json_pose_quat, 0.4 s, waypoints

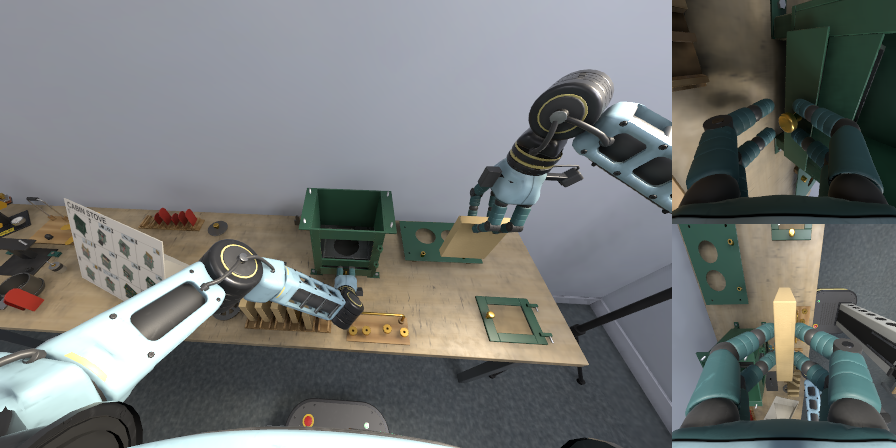R 451 -267 433, 0 0 -100, -100 0 0, 14, tips 19 -14 131, 19 16 131, -19 16 130, -19 -14 130. L 506 -5 61, 73 1 -69, 69 1 73, 18, tips 19 16 131, 19 -18 131, -19 -18 131, -19 16 130. Base. Camera 131 3 789, 64 4 -77, 6 -100 0
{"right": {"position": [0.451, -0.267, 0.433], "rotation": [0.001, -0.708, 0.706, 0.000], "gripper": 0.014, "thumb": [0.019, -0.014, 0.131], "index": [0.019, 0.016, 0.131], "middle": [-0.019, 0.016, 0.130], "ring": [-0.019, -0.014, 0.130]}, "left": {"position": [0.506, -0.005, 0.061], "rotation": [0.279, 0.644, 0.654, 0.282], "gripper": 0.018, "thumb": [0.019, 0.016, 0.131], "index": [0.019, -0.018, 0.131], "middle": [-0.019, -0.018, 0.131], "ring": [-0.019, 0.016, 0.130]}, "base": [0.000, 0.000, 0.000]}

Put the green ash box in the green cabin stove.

{"right": {"position": [0.451, -0.267, 0.434], "gripper": 0.000, "thumb": [0.019, 0.002, 0.124], "index": [0.019, -0.013, 0.115], "middle": [-0.019, -0.012, 0.114], "ring": [-0.019, 0.014, 0.114]}, "left": {"position": [0.458, 0.014, 0.169], "rotation": [0.207, 0.665, 0.686, 0.211], "gripper": 0.020, "thumb": [0.019, 0.017, 0.131], "ring": [-0.019, 0.018, 0.131]}}
